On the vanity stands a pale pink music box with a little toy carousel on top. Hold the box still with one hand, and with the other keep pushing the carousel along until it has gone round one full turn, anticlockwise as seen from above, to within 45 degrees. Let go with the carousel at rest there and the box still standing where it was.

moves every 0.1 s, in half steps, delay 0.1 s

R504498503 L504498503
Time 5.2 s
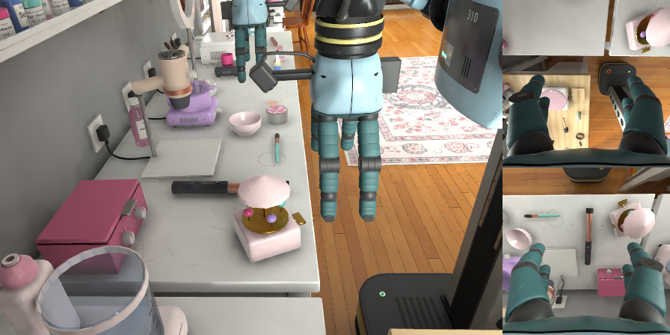C533 R496563440500600500495500400112t519434631i519566631m481566631r481434631e548520496 L521561337500600500505500600112t519566631i519434631m481434631r481566631e593517312

Rt500507503i500497502m500497502r500503502
Rt500532509i500484506m500484506r500516506
R502500502t500560506i500465509m500465509r500535509
Rt500577491i500457507m500457507r500543507
Rt500570477i500460503m500460503r500540503
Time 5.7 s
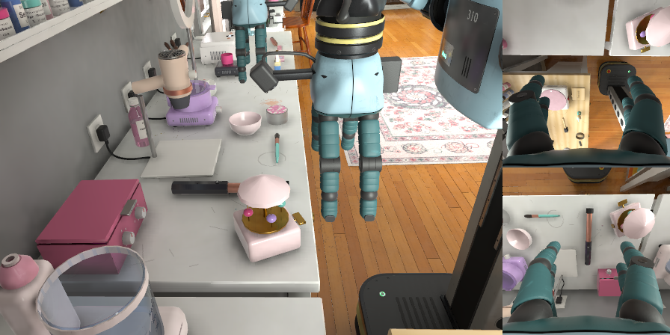C533 R496563440501600500495500400049t519479640i519544639m481544639r481456639e548520495 L521561337500600500505500600112t519566631i519434631m481434631r481566631e593517312

hold
Rt500515491i500493500m500493500r500507500
Rt499510493i500488499m500499499r500501499
Rt495502497i500483494m500495494r500505494
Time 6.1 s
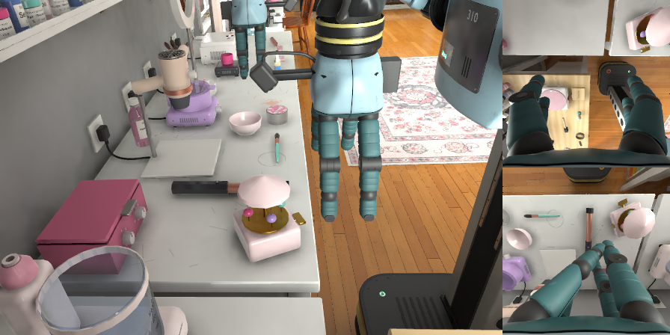C533 R496563440501600500495500400000t519520629i519531641m481515641r481485641e548520495 L521561337500600500505500600112t519566631i519434631m481434631r481566631e593517312

Rt489492500i500482482m500497482r500503482
Rt485482502i500485472m500497470r500503470
Rt489484502i500487470m500502471r500498471
Rt495491501i500495478
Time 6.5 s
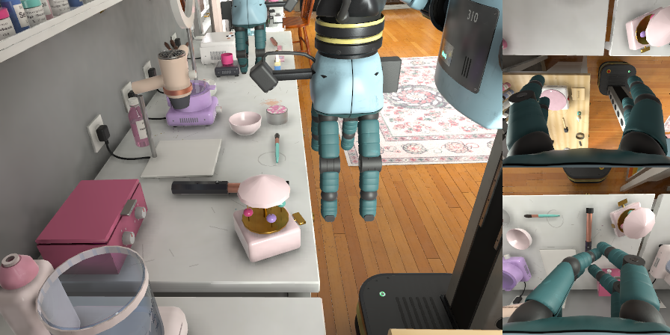C533 R496563440501600500495500400000t506507631i519516624m481510620r481490620e548520495 L521561337500600500505500600112t519566631i519434631m481434631r481566631e593517312

Rt497495500i500500491m500503493r500497493
Rt498498500i500502498m500502497r500498497
Rt499498501i500500497m500501498r500499498
Rm500500498r500500498 Lt500502499i500498499m500498499r500502499
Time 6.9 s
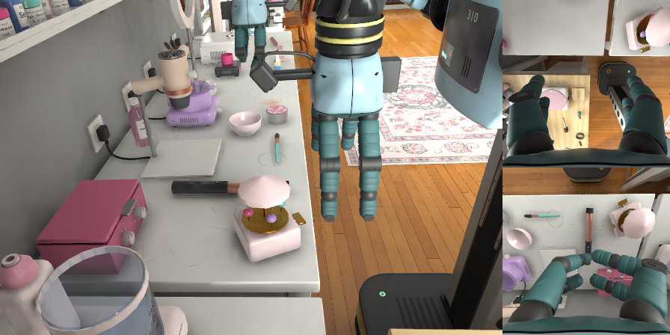C533 R496563440501600500495500400000t502500632i519514609m481513607r481487607e548520495 L521561337500600500505500600112t519566631i519434631m481434631r481566631e593517312

Rt499501500i500499497 Lt500510495i500490495m500490495r500510495
Rt499501500i500499498 Lt500520489i500480489m500480489r500520489
Lt500524484i500476484m500476484r500524484
Lt500518487i500481486m500481486r500519486
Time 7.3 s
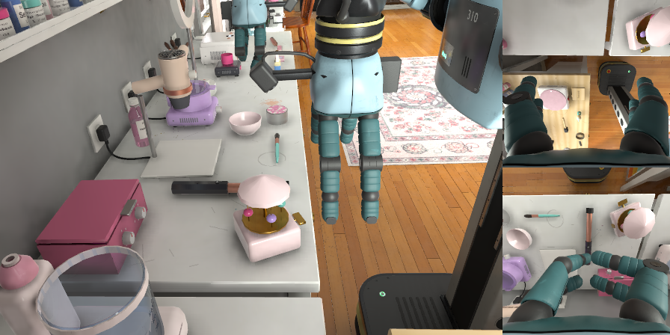C533 R496563440501600500495500400000t501500632i519513606m481513606r481487606e548520495 L521561337500600500505500600112t519585621i519417622m481417622r481583622e593517312

hold
hold
hold
R504500501 L502502502502502502500t500499501i500501501m500501501r500499501
R503504490498498502500 L498514514509510505500t500487509i500513509m500513509r500487509
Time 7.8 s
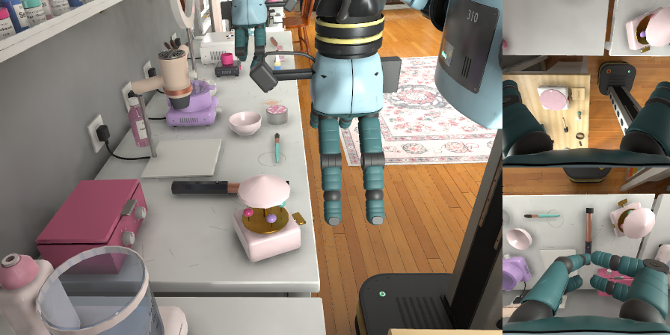C533 R496563440501600500495500400000t501500632i519513605m481513606r481487606e548520495 L521561337500600500505500600112t519594613i519407614m481407614r481593614e593517312

R501512480495496505500 L492532527519520509500
R501520464493492507500 L486556543532534516500t500490505i500512507m500512507r500488507
R500528452492490511500 L481576554543546524500t500491505i500510506m500510506r500491506
R499532443492488511500 L480590560550552531500t500499500i500503501m500503501r500497501
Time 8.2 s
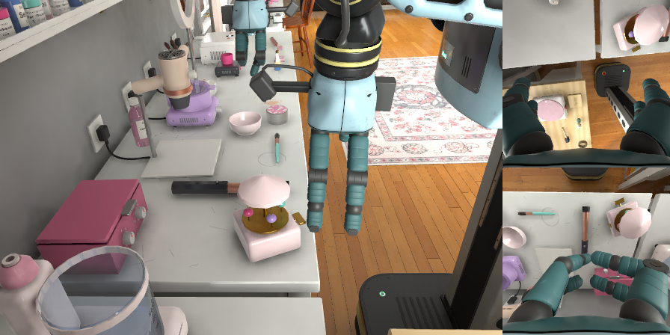C533 R496566435497600497499497400000t501500632i519513605m481513606r481487606e547521494 L519569343494599515521486597112t519580623i519421623m481421623r481579623e593526309

R500534441490488513500 L478596562552554537500t500484507i500524509m500524509r500476509
R499536443490488513500 L480598562551554543500t500495503i500508504m500508504r500491505
R499538445490488513500 L480600562548552549500t500486506i500523508m500523508r500476508e518678500
R499540447490488513500 L482604560546550552500t500504499i500492497m500492497r500508497
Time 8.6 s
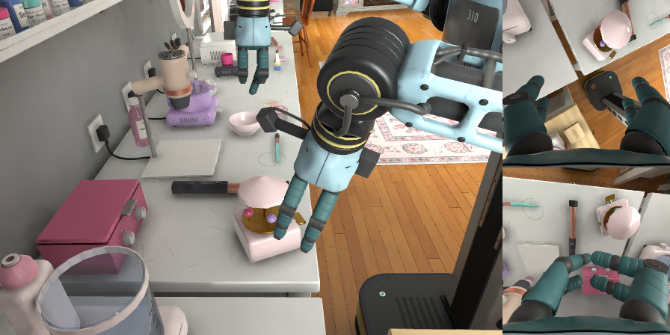C533 R495572425491599493505493400000t501500632i519513605m481513606r481487606e546524491 L514585353483587546554469578112t519569628i519436630m481436630r481563631e595552305

R499540445490486513500 L483608556545546554500t500506498i500489496m500489496r500512495
R499542447490488513500 L483610550543542558500
R499544447492488515500 L486612547542538562500i500493497
R498546451492488515500 L486614543540534564500
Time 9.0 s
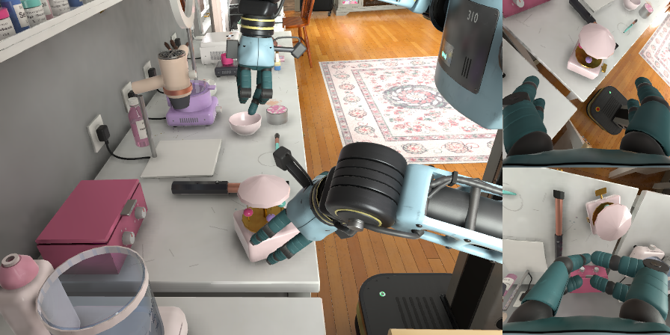C533 R494579416485598487513489401000t501500632i519513605m481513606r481487606e545527487 L511602362474566571580474554112t519575626i519426627m481426627r481574627e600577311

R500548454492488515500 L489616539540530566500
R499546458492488513500 L489610535535524559500m500499499
R501544464493492509500 L492602531528518550500
R500536472495494505500 L495582526516510532500
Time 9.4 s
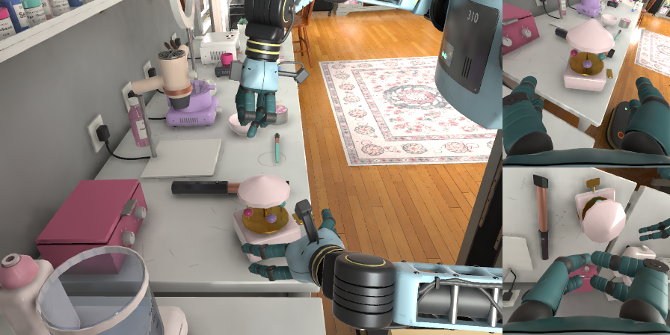C533 R494587407478596482521486403000t501500632i519513605m481513606r481487606e544531484 L508621368468537587593496536112t519575626i519425626m481425626r481575626e603596324

R501530480497498504500 L498562518
L501536510
hold
hold
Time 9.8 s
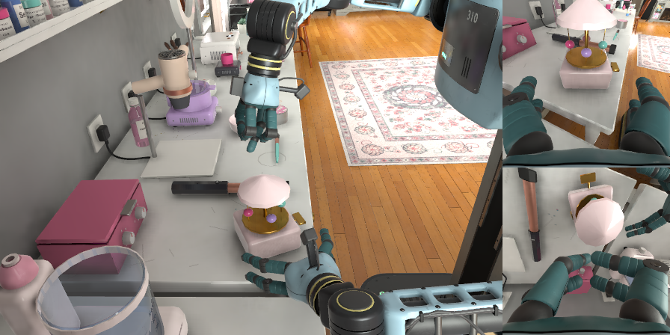C533 R494591405478596481521486403000t501500632i519513605m481513606r481487606e544533482 L508628370467534588594500535112t519575626i519425626m481425626r481575626e602600329

L502500502
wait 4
R504498503 L504496503
R503498504
L504496503
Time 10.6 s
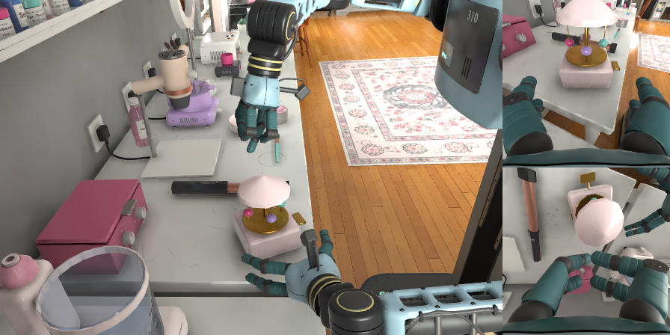C533 R494591405478596481521486403000t501500632i519513605m481513606r481487606e544533482 L508628370467534588594500535112t519575626i519425626m481425626r481575626e602600329

R504498503
hold
hold
R502512500 L493508521500500502500
R500524500 L484518542
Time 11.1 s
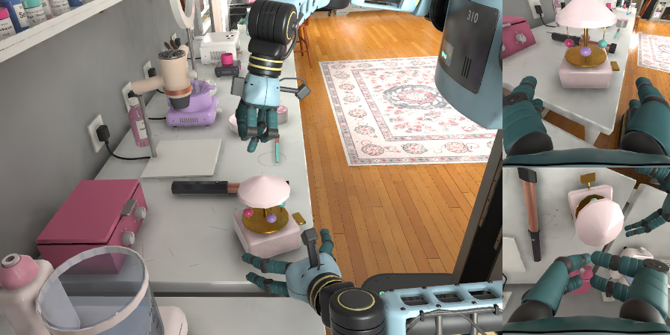C533 R494591405477596481521486403000t501500632i519513605m481513606r481487606e544533482 L508628371467534588594500535112t519575626i519425626m481425626r481575626e602600329

R500538502 L476526561
R500542502 L475528569
R502538502 L477526566
R504532503 L483520556t500497501i500502501m500501500r500498501
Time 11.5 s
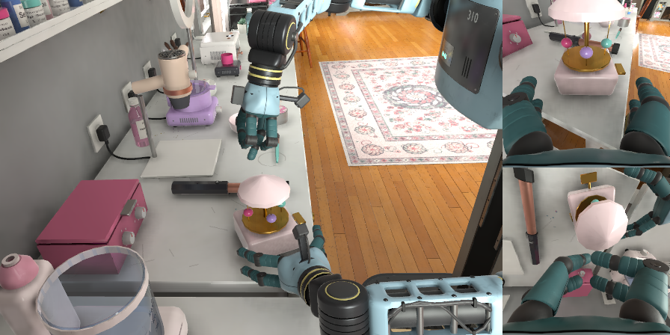C533 R493596405478596481521486403000t501500632i519513605m481513606r481487606e544536482 L504632379467534588594500535112t519575626i519425626m481425626r481575626e598603334

R504522501 L489512541t500498501m500502501
R504514503 L492508527
R502508502 L498504516m500501501
hold
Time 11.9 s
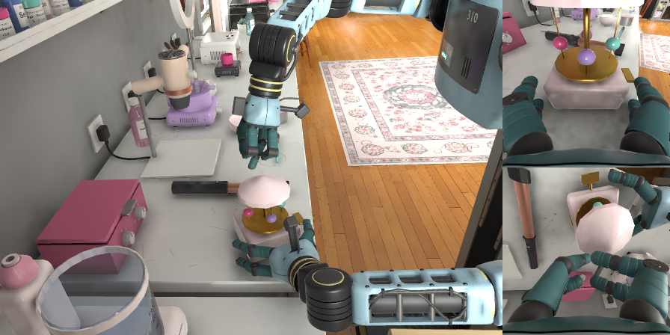C533 R494600405478596481521486403000t501500632i519513605m481513606r481487606e543537482 L502634386467534588594500535112t519573627i519427627m481426626r481574627e596605336

hold
Lt500494504i500506504m500505503r500494504
L502498502500502500500t500488504i500512504m500511504r500488504
Lt500487503i500504501m500511504r500487503
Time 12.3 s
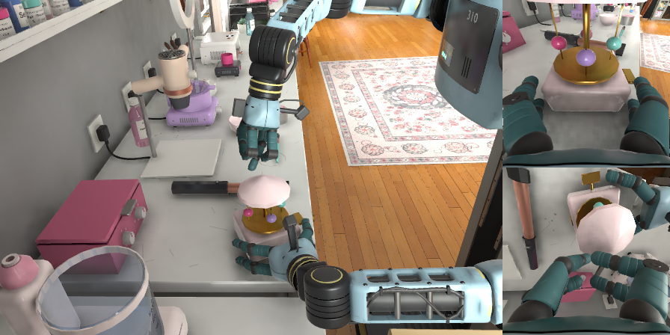C533 R493601405478596481521486403000t501500632i519513605m481513606r481487606e543538482 L502635386467534588594500535112t519570629i519429628m481429628r481571629e596605336

Lt500501499i500499499m500509502r500489501
Lt500496502i500501501m500504502r500498501
L502498500t500490503i500512505m500514504r500491503
Lt500482505i500523507m500523505r500481505
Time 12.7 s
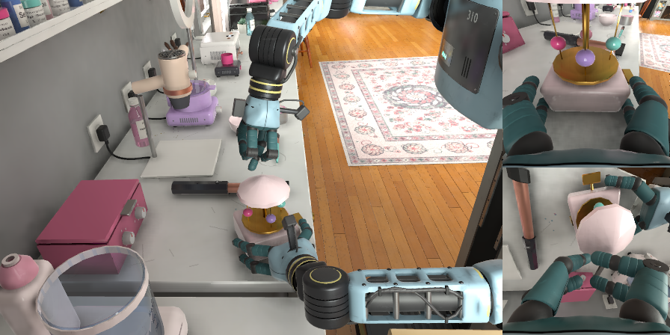C533 R493601405478596481521486403000t501500632i519513605m481513606r481487606e543538482 L502635386468534588594500534112t519567630i519428628m481435630r481563630e596605336

Lt500479505i500528508m500530505r500474505
Li500527507m500530505
Li500525507m500529505
Lt500482504
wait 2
R502508502
R500516502
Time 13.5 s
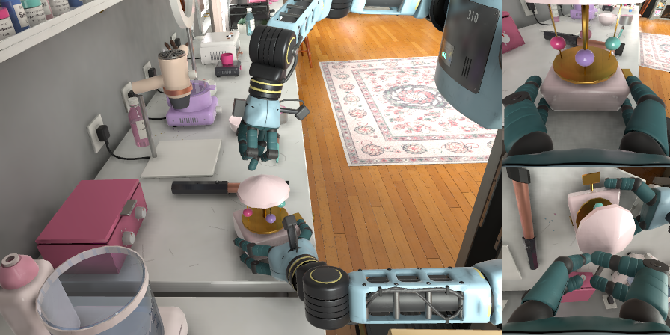C533 R493601405477596481521486403000t501500632i519513605m481513606r481487606e543538482 L502635386468534588594501534112t519563631i519431629m481436630r481560632e595605336

R500522502
R500520500
R495514495
R487508488
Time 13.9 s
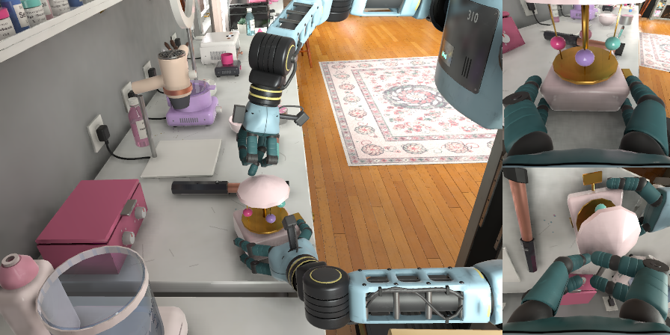C533 R493604405477596481521486403000t501501632i519513605m481513606r481487606e543539481 L502635386468534588594501534112t519563631i519431629m481436630r481560632e595605336

R481506475
R477506463500498500500
R482506451t500499501
R493504447
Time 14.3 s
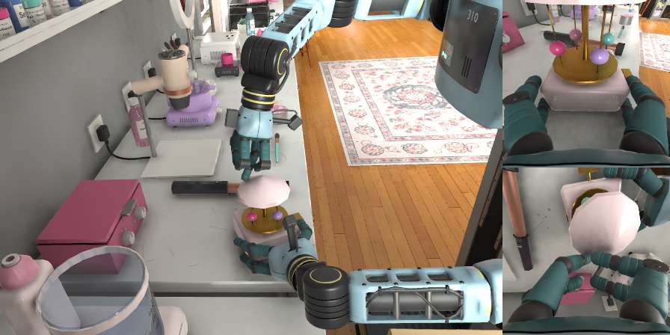C533 R489604400478596481522486403000t501501632i519513605m481513606r481487606e545542473 L502635386468534588594501534112t519563631i519431629m481436630r481560632e595605336

R507504444
R519504448t500498501
R531504452 Li500526507
R540504459
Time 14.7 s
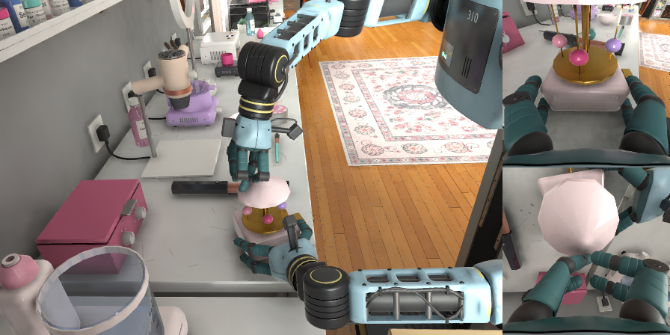C533 R490604391478596481522486403000t501503631i519513605m481513606r481487606e548544463 L502635386468534588594501534112t519563631i519431629m481436630r481560632e595605336

R548504470
R553502481
R557502495t500495502
R558502507
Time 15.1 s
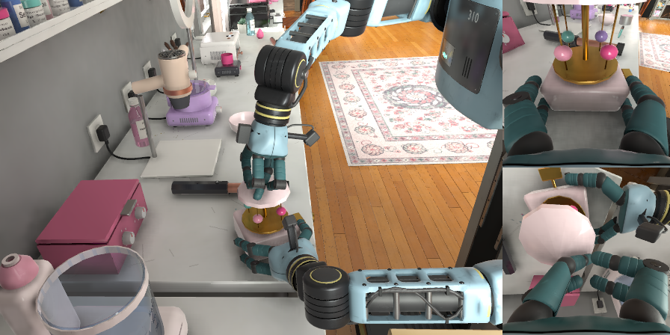C533 R498605386477595481522486403000t501503631i519513605m481513606r481487606e548542464 L502635386468534588594501534112t519563631i519431629m481436630r481560632e595605336

R556502521
R550502531t501494502
R541502542
R530502550t500492502
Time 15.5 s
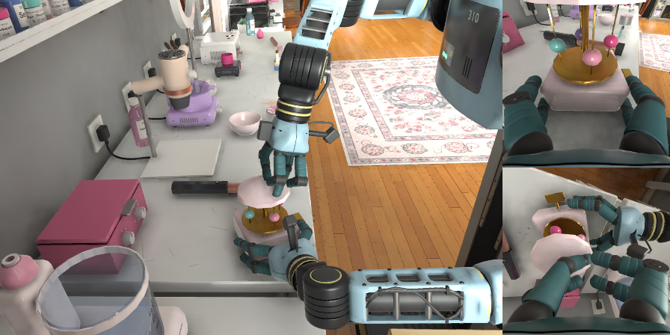C533 R506605390477595481522486404000t502503631i519513605m481513606r481487606e545539472 L502635386468534588594501534112t519563631i519431629m481436630r481560632e595605336

R519502557t500492503
R506502559
R493502558t499491503 Li500527507r500477504
R479504556t499493502
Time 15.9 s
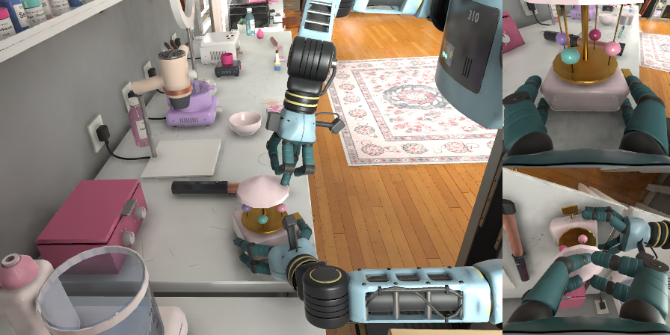C533 R508604399477595480522485404000t502501632i519513605m481513606r481487606e544536481 L502635386468534588594500534112t519563631i519431629m481436630r481560632e595605336

R466506548t499493502
R457506539 L502500502500500500500
R454506526t499495502
R456506516
